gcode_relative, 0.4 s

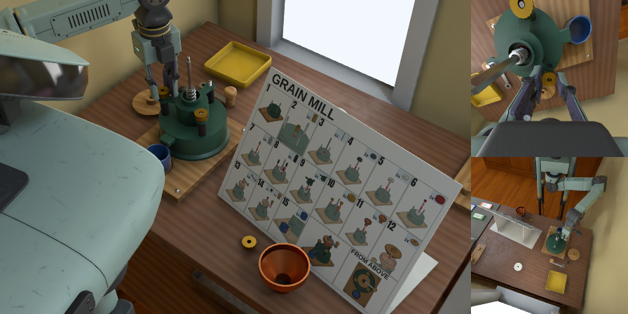R 662 126 151, 0 -1 -100, -86 51 0, 26. Base. Camera -171 -456 1004, 61 30 -73, 43 -90 -1

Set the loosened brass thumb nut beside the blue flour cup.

G91 G1 X-0.1 Y0.6 Z0.9 A-0.1 B0.0 C50.1 S17.0
